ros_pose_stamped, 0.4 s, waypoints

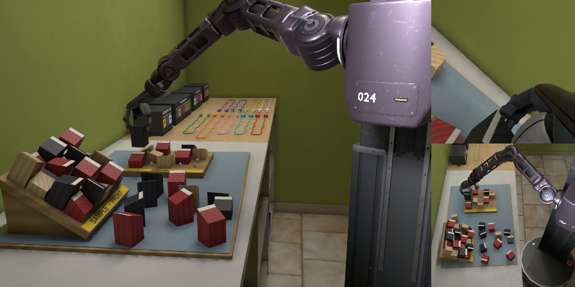R 155 -704 132, 0 -1 -100, 54 -84 1, 34, tips 13 15 104, 20 62 105, 6 62 105, -8 34 48, -18 35 44. Base. Camera 877 276 393, -71 -66 -25, -67 74 -2
pose: {position: {x: 0.1552, y: -0.7039, z: 0.1324}, orientation: {x: 0.960, y: 0.279, z: 0.002, w: 0.003}}
gripper: {position: 0.0340}
thumb: {thumb_x: 0.0127, thumb_y: 0.0151, thumb_z: 0.1045}
index: {index_x: 0.0203, index_y: 0.0617, index_z: 0.1053}
middle: {middle_x: 0.0058, middle_y: 0.0618, middle_z: 0.1052}
ring: {ring_x: -0.0082, ring_y: 0.0340, ring_z: 0.0485}
little: {little_x: -0.0181, little_y: 0.0345, little_z: 0.0436}
base: {forward: 0.0000, left: 0.0000, turn_left: 0.000}

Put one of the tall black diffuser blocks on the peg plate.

pose: {position: {x: 0.1544, y: -0.7005, z: 0.1329}, orientation: {x: 0.955, y: 0.296, z: 0.001, w: 0.002}}
gripper: {position: 0.0195}
thumb: {thumb_x: 0.0152, thumb_y: 0.0462, thumb_z: 0.0943}
index: {index_x: 0.0179, index_y: 0.0454, index_z: 0.1013}
middle: {middle_x: 0.0049, middle_y: 0.0452, middle_z: 0.0993}
ring: {ring_x: -0.0082, ring_y: 0.0352, ring_z: 0.0474}
little: {little_x: -0.0179, little_y: 0.0347, little_z: 0.0433}
